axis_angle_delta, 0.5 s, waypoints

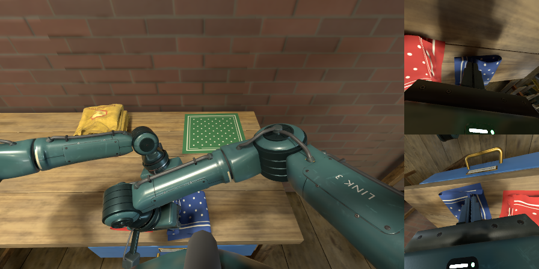R 312 77 854, 19 -33 -92, 2 94 -33, 2. L 401 77 854, -19 -33 -92, 4 -94 33, 2. Base. Head 0 42. Camera 113 0 1361, 74 0 -67, 0 -100 0

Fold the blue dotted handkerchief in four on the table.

right position: 0.0 0.8 -1.0; rotation: -0.89 0.15 -0.42 0.8; gripper: 0.0
left position: 0.0 0.8 -1.0; rotation: -0.91 -0.01 0.42 0.8; gripper: 0.0
base: 0.0 0.0 0.0
head: 0.0 0.2
